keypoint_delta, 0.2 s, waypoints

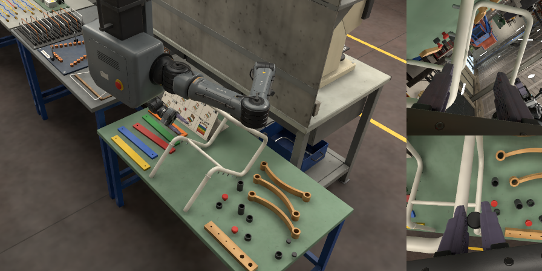R 253 1194 1470, -9 99 13, 76 15 -63, 21. L -64 1449 1712, 73 15 -67, 55 -72 43, 56. Base. Camera 1593, 2 66 75, 100 -3 0

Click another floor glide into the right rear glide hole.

R487493509514501489483496516 L500500500500500500500500500 B500500500
